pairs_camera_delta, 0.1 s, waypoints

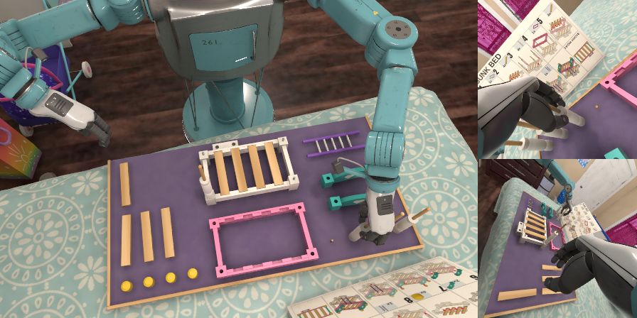R -326 -53 723, 3 45 89, 92 33 -20, 32, tips 15 24 124, 24 70 125, 6 70 125. L 300 162 761, 3 45 89, -18 -87 45, 16, tips 15 -30 124, 24 -61 126, 6 -62 125. Base. Camera 876, -3 -45 -89

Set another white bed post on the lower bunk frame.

R: position x=+0 y=+0 z=+0 grip=-1 thumb thumb_x=+0 thumb_y=+0 thumb_z=+0 index index_x=+0 index_y=+0 index_z=+0 middle middle_x=+0 middle_y=+0 middle_z=+0 | L: position x=-2 y=-13 z=-26 rotation rx=+0.6 ry=+0.1 rz=+0.0 grip=-15 thumb thumb_x=+1 thumb_y=-11 thumb_z=-3 index index_x=-2 index_y=+5 index_z=-2 middle middle_x=+0 middle_y=+5 middle_z=-2 | base forward=+0 left=+1 turn_left=+0.0
